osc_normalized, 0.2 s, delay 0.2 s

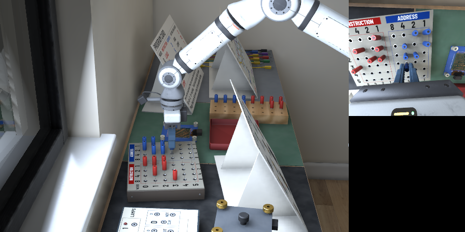R 687 -150 81, 1 0 -100, 3 -100 0, 12. Base. Camera 703 1344 880, -1 -90 -43, -100 2 0

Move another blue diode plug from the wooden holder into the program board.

[0.002, 0.000, 0.004, 0.000, 0.000, 0.000, 1.00, 0.000, 0.000, 0.000]
